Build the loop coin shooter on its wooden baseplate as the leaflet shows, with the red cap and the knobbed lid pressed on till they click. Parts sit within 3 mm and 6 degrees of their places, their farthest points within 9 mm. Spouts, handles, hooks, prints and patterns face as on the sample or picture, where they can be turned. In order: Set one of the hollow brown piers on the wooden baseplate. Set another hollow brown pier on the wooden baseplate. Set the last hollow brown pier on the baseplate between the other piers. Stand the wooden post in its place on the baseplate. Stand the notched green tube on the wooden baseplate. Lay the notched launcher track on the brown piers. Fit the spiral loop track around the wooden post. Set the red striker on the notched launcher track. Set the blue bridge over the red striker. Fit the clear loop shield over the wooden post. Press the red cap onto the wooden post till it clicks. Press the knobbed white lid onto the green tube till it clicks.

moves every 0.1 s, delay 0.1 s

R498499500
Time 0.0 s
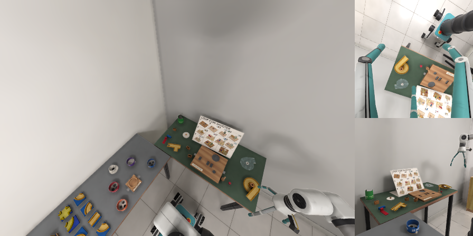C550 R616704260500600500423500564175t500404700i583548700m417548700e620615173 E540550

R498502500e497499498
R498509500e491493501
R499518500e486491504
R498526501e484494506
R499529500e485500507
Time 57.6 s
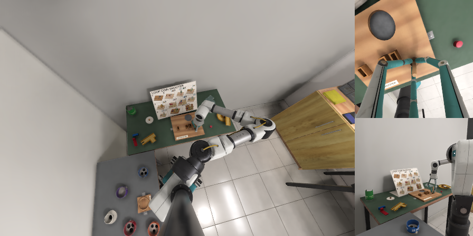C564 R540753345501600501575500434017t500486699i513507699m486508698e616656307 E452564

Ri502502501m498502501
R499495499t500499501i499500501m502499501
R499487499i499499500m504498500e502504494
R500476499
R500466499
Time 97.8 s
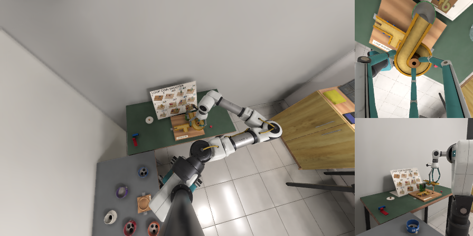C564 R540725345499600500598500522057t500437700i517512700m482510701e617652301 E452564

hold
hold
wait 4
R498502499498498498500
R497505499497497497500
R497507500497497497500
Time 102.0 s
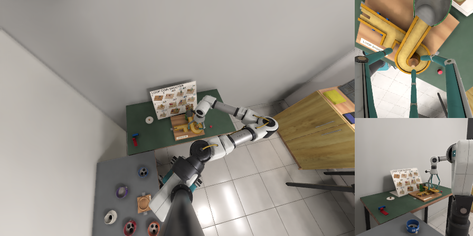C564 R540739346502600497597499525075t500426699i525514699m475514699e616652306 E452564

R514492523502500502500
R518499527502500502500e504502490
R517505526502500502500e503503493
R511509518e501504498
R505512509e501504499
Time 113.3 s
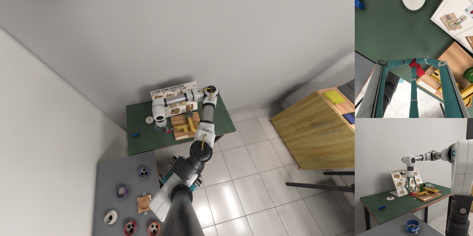C564 R472740339499600500591501541013t500488699i510506699m488507699e560657363 E452564

R551496511500478499500
R547500510500480499500
R535506508500485499500
R522510505500490499500i497499499m504497498
R510509501t500503499
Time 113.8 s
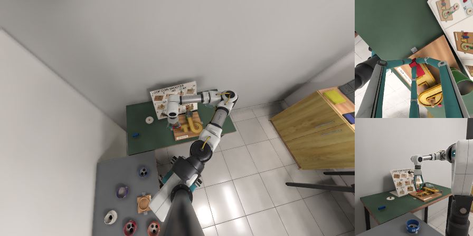C564 R492741344499600499575501566013t500488699i510506699m488507699e579656352 E452564

R503505500i498499499
Ri497498499m504496498
R500499499501500500500t500504499m505496498
Ri496497499m506495498
Rt500505499
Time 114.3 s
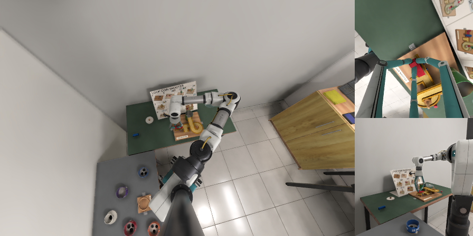C564 R493742344500600500574500567013t500488699i510506699m488507699e580656352 E452564

hold
Rt500504499i496499499m505496498
R500499499497500499500t500503499i498500499m503497499
R498500501492499497500t500502499i499500499m502498499
R497501503487499495500i500499500
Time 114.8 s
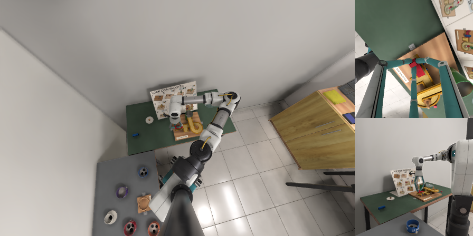C564 R493742344500600498574501567013t500488699i510506699m488507699e579656353 E452564

R497503504485499494500t500501500m502499500
R497505503488499495500t500503499i497498499m505496498
R499507501493500497500t500504499i495498498
R500507499i496498499m504496498
R500506499t500503499i498499499m503497499
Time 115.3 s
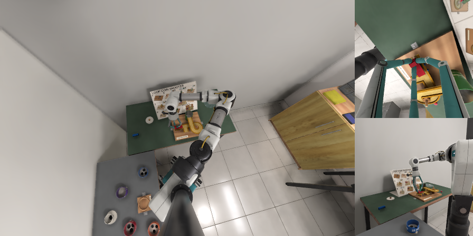C564 R493744345507598481573507567013t500488699i510506699m488507699e575658355 E452564

R500504499
R499502500501500500500i499499500
R499501500502500500500t500502500m503497499
R499500501503500501500i498499500
R500500499505500501500
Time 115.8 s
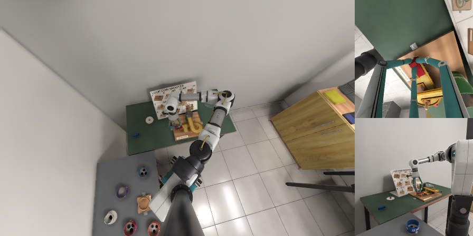C564 R492746345507598482574507567013t500487699i511506700m488507699e574658356 E452564

R501500496509500502500i499500499m502498499
R501500493513500503500t500502499
R501500492514500503500m501499500
R501500493512500503500t500501500
hold
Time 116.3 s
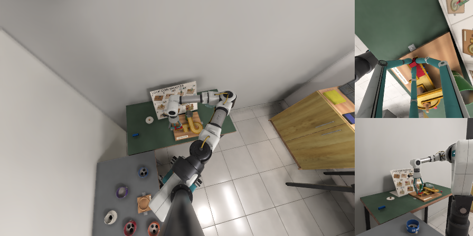C564 R492747345504600497573499568014t500487699i511507699m488507699e576658354 E452564

Rt500502500i499499500m503498499
Rt500502499m502498499
Ri500499500m502499499
Rt500501499m501499499
Rt500501500m501499500
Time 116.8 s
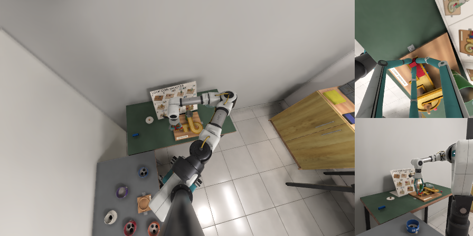C564 R493747344503600501573497568014t500487699i511506699m488508699e577657354 E452564

Rt500500501i499500500m500500501
Rt500499500i501501500m499500500
Rt500498500i502501500m498501500
Rt500497500i503502500
Rt500496500i503502500m497502500
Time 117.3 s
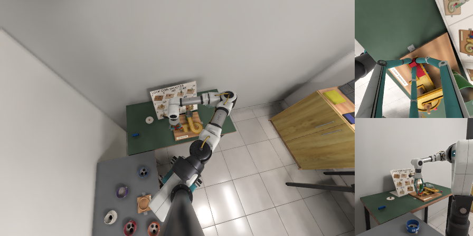C564 R493747344503600501573497568018t500485700i513507699m486508700e577657354 E452564

Rt500495500i504502500m497502500
Rm498501500
Rm499500500
hold
R500495499
R500489499
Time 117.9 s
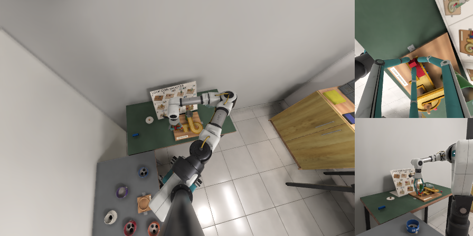C564 R493747344503600501573497568026t500480700i516509699m483510700e577657354 E452564

R497484498
R491483496
R478488494
R463494493e463500520
R451500491500499500500e449500525
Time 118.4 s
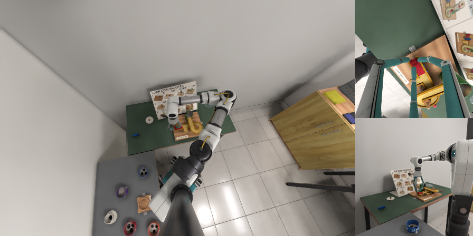C564 R488742344503600501573497568026t500480700i516509699m483510700e570657358 E452564

R443503489
R440505488500499501500
R439505488
R439505488
R439506487500499501500
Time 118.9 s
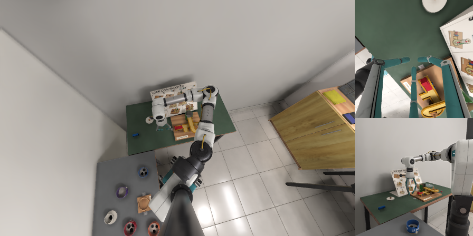C564 R461744339502600501573498569026t500480700i516509699m483510700e541659367 E452564

R439506488e439504505
R439505488500499502500
R439504488
R439505488
R439505488
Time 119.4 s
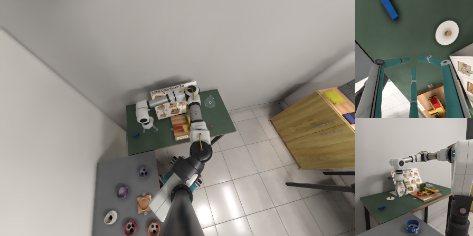C564 R437747335502600500572499569026t500480700i516509699m483510700e514661368 E452564

R438505488500500502500
R440505488
R444505488500499502500
R453505490
R465505492
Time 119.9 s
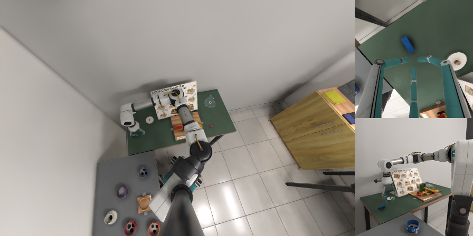C564 R411749330501600500572500570026t500480700i516509699m483510700e491664361 E452564

R479504495500500501500
R490502497
hold
hold
hold
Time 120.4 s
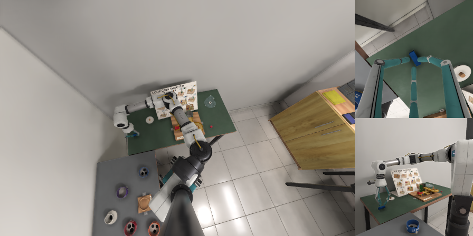C564 R404751329500600500571500570026t500480700i516509699m483510700e487666360 E452564

Rt500493500i507504500m494504500
hold
Rt500495500i505503500m495503500
hold
hold
R500499499
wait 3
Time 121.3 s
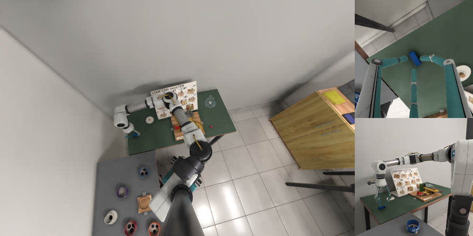C564 R404751329500600500571501570040t500473700i523513699m477513700e487666360 E452564

R500503499
R500508499
R500513499
R500514499
R500513499
R500510499
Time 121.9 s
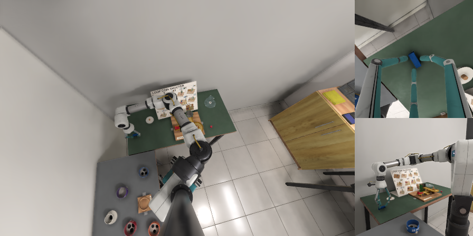C564 R404756329500600500571500570040t500473700i523513699m477513700e487668359 E452564

hold
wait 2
R500499498
hold
Rt500505500i496498500m504497500
hold
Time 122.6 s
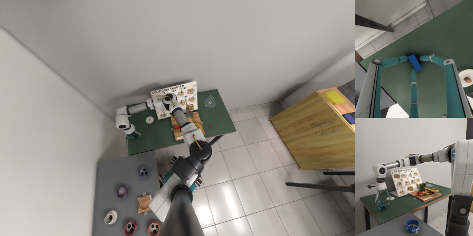C564 R404758329500600500571500570040t500473700i523513699m477513700e487669359 E452564

Rt500505500i496498500m504497500
Rt500505500i496497500m505497500
Ri496498500m504498500
hold
Rt500502500i496498500
